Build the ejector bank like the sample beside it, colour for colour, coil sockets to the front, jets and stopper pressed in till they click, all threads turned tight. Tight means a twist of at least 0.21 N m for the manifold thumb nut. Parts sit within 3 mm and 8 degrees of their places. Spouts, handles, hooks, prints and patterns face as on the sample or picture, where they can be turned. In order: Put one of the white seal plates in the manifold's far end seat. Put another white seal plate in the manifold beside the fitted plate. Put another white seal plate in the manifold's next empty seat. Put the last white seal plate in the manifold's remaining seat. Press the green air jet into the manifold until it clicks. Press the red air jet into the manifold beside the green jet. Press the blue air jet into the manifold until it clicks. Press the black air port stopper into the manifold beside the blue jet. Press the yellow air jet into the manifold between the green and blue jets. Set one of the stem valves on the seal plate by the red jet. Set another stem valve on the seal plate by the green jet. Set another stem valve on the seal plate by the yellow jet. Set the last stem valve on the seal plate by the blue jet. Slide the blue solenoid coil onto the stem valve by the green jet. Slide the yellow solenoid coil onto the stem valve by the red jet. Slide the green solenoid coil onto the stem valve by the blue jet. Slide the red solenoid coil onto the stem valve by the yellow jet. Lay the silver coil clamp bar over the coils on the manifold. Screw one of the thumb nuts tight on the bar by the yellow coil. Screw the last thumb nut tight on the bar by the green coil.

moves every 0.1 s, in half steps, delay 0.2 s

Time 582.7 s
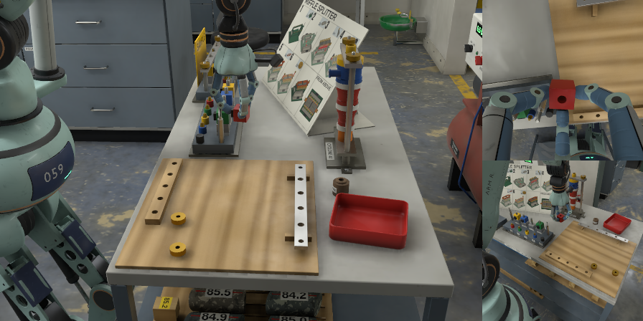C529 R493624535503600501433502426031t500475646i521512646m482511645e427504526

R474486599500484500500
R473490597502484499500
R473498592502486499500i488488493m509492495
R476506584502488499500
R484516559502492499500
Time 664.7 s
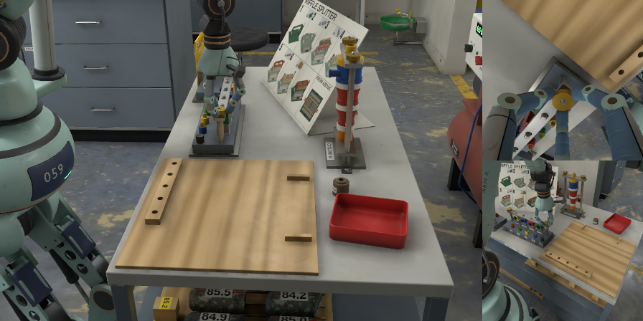C529 R483630546500600500400500495026t500480646i518511646m480511646e426503532

R502498499500546500500t500508496i487492493m515493493
R502500499498588501500t500509496i486492492
R500500500498608501500t500510495i484492491m515491492
R500498500500614500500t500511495i482490490m517489491
R500500500500612500500t500513494i479490488m519488489
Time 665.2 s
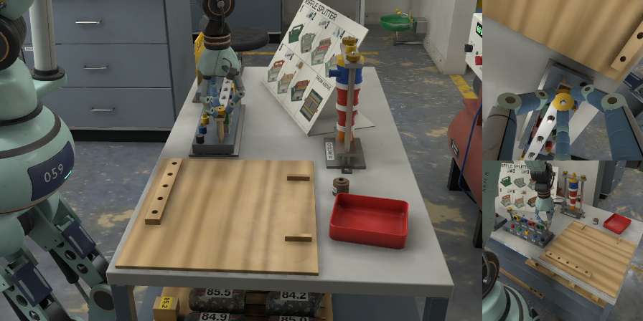C529 R483630546500600500404500527024t500481645i517510646m482511646e426503532

R500500500498612501500
R500498500498612501500
R502498499500612500500
R502500499500612500500
R500500500498612501500
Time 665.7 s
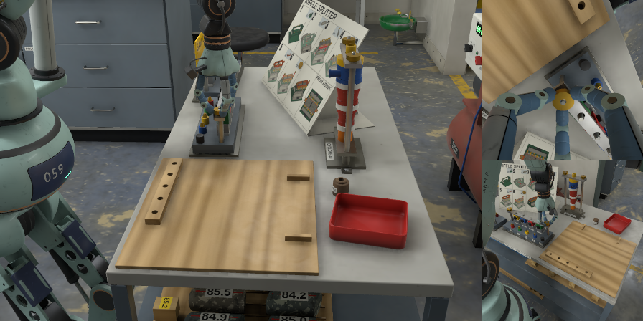C529 R483630546500600500476500597023t500481645i518509646m483509645e426503532

R500498500498612501500
R502498499499614498500
R502500499499614498500
R501500502500612500500
R503498501500612500500
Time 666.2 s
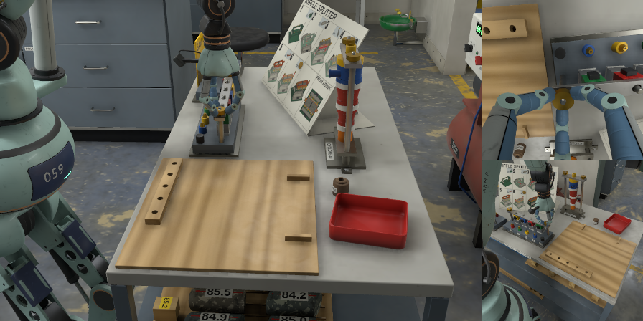C529 R483630546500600500572500570023t500481645i518509646m483509645e426503532

R502500499500612500500
R502500499500614500500i478492488m518491490
R503498501498612501500
R503500501498612501500
R503500501500614500500
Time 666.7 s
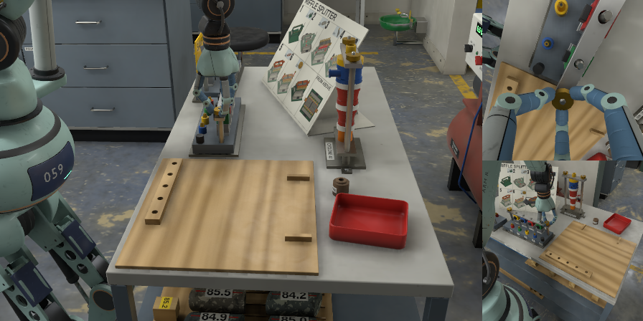C529 R482630546500600500596500473023t500481645i518509646m483509645e426503532

R502498499499614498500
R502500499499612498500
R502500499500610500500
R502498499500612500500
R502500499498612501500
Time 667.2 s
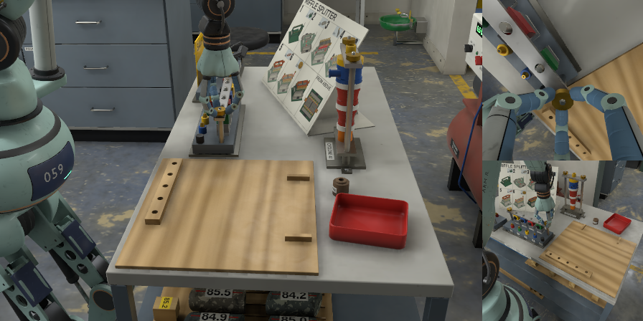C529 R482630547500600500525500403023t500481645i517509645m482509645e426503532

R502500499498614501500t500511495i484493492m515493493
R502500499498612501500t500504499i494498498m505497498
R502500499499606498500t500499500i501500500m499500500
R502500499499566498500t500496500i503501500m498501500
R502500499500524500500t500496500i503501500m498501500
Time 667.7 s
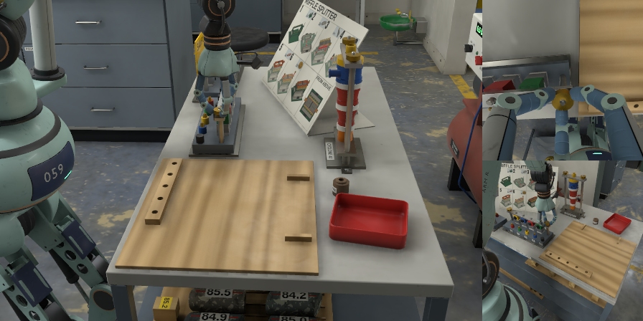C529 R482630547499600500429500430024t500481645i517510646m482509646e426503532

hold
Rm499500499
R498500501500492500500
R498500501500456500500
R500500500500416500500t500499500i501501500m500501500
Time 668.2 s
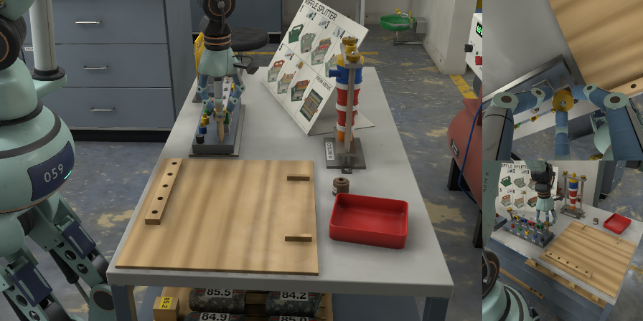C529 R483630546500600500411500454031t500476646i520511646m479511646e426503532

R500500500500400500500t500498500i502502500m499502501
R500500500500396500500t500498501
R500500500500394500500t500498501m499502501
R500500500502394499500
R500500500502396499500
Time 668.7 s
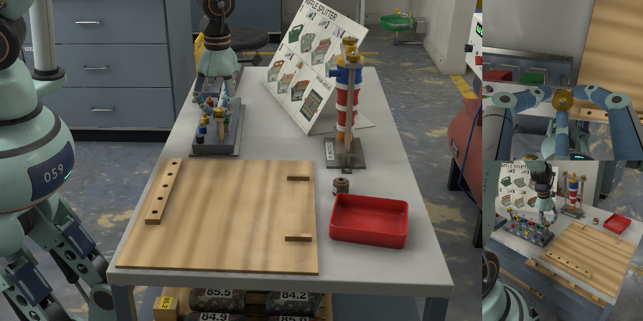C529 R483630546500600500462500407034t500475646i522512646m478512646e426503532

R499500498500396500500
R500500500500396500500i501500501
R500500500501396502500
R500500500501396502500
R500500500500396500500
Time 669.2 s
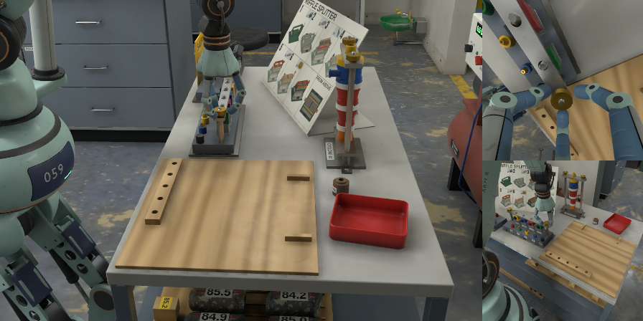C529 R483630546500600500556500417036t500474647i522513646m478513646e426503532

R500500500502394499500
R500500500502396499500
R500500500500394500500
R500500500500394500500
R500500500500394500500
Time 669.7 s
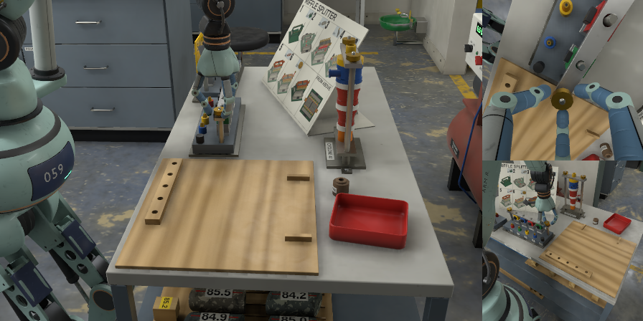C529 R483630546500600500600500499036t500474647i523513647m478513646e426503532

R500500500500396500500
R500500500500394500500
R500500500501394502500
R500500500501396502500
R500500500502396499500
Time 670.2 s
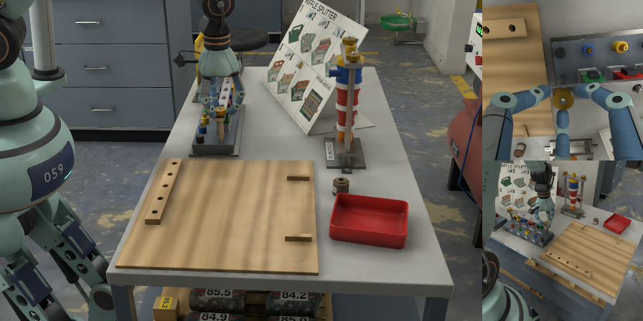C529 R483630546500600500556500583036t500474647i523513647m478513646e426503532

R500500500502396499500
R500500500500394500500
R500500500500394500500
R500500500502396499500
R500500500502396499500
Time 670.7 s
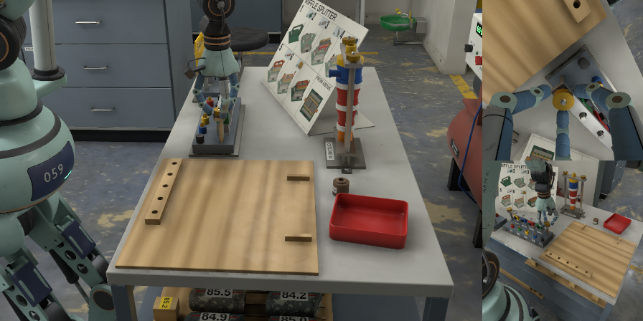C529 R483630546500600500462500593036t500474647i523513647m478513646e426503532

R500500500500396500500t500506500i494497500m505497500
R500500500500394500500t500502499i496498498m502499499
R500500500500402500500t500508497i489494495m509494496
R500500500502438499500t500505500i495498500m504498500
R500500500502478499500t500503501i502501501m499501501
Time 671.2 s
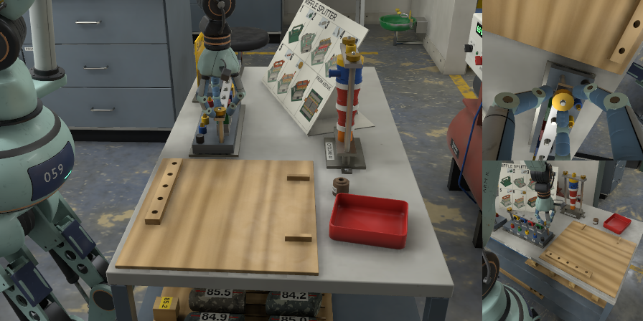C529 R483630546500600500402500521030t500477647i520511647m480512647e426503532

Rt500500499i498498499m503499499
Rt500506496i489492493m512494493
R500500500t500513493i481488489m520489489
Rt500514494i480488489m520489489
Rt500513494i481489489m519490490
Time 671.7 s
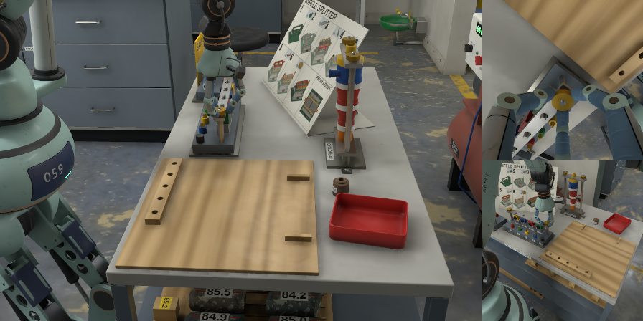C529 R482630546500600500400500494025t500480645i518511646m482510646e426503532

hold
R502496499
Ri481490489
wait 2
R501498502498542501500
R501498502498586501500
R502498499499604498500
R502498499499606498500m517488489
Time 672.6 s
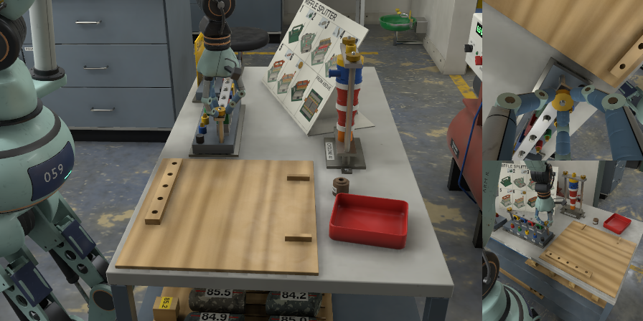C529 R482630546500600500401500514023t500481645i517510645m483511645e426503532

R502496499500606500500
R502498499500608500500
R502498499498606501500
R502496499498606501500
R502498499500606500500
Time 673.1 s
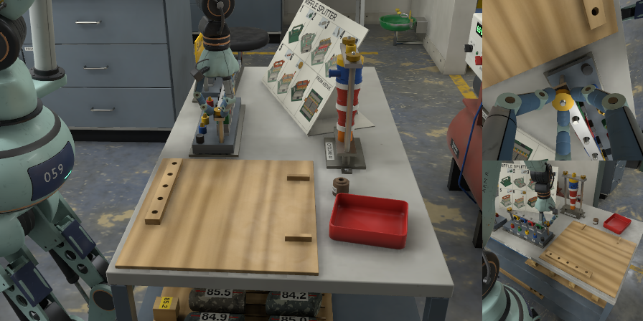C529 R482630546500600500457500590023t500481645i517510645m483511645e426503532

R502498499500608500500
R502498499500606500500
R502498499498606501500
R502498499498606501500i480491489m516488490
R502498499499606498500
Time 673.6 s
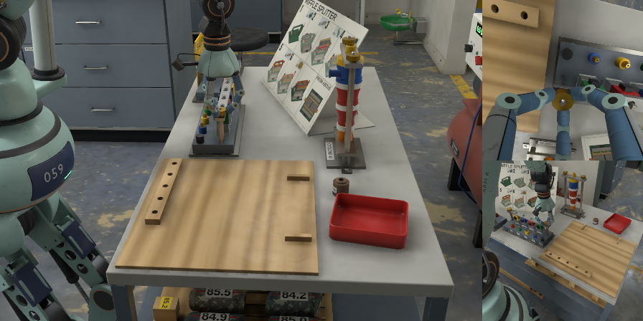C529 R482630547500600500551500586023t500481645i517510645m484511645e426503532

R502498499499606498500
R501498497500606500500
R501498497500606500500
R501498497500606500500
R502498499498604501500
